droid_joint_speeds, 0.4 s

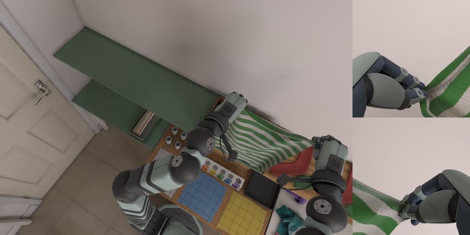R joints 170 10 68 54 68 -13 -43, 489 -98 930, 71 5 -71, 71 4 71, 0, tips 11 37 105, 18 41 105, 4 41 106, -10 38 102. L joints 169 21 71 64 63 -14 -46, 490 127 916, 69 -13 -71, -70 13 -70, 0, tips 15 -33 105, 18 -44 106, 4 -36 104, -11 -38 102. Torso joints 839. Base. Camera 132 172 1431, 39 17 -91, 50 -86 6

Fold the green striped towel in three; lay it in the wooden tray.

[-0.03, -0.04, -0.05, -0.14, -0.20, 0.11, -0.06, 1.00, 0.000, 0.000, 0.000, 0.000, 0.000, 0.000, 0.000, 0.000, 0.000, 0.000, 0.000, 0.000, -0.12, -0.03, 0.17, -0.18, -0.07, 0.22, -0.15, 1.00, 0.000, 0.000, 0.000, 0.000, 0.000, 0.000, 0.000, 0.000, 0.000, 0.000, 0.000, 0.000, -0.001, 0.000, 0.000, 0.000]
